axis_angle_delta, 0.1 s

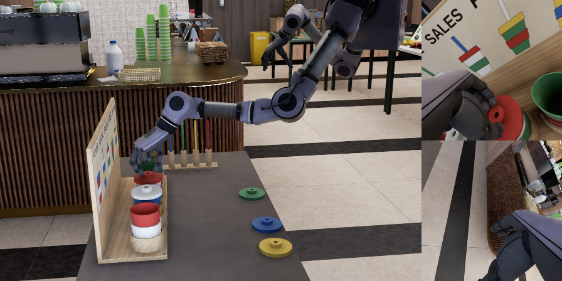R 420 -300 335, -12 -29 -95, 99 -8 -10, 96, tips 15 -12 123, 26 105 124, 5 106 125, -16 106 122, -40 102 103. L 564 542 145, 0 0 -100, -77 -64 0, 29, tips 15 -25 123, 22 -68 125, 5 -68 125, -12 -43 56, -28 -40 51. Base. Camera -201 1726 670, 40 -86 -30, -91 -42 -2

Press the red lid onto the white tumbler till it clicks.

right position: 0.0 0.0 0.0
left position: -2.3 -0.3 1.2; rotation: 0.00 0.03 1.00 1.5; gripper: 4.2; thumb: 0.0 0.7 0.1; index: 0.1 -0.7 0.0; middle: 0.0 -0.7 0.0; ring: 0.0 0.1 0.4; little: 0.1 0.1 0.3
base: 0.0 0.0 0.0
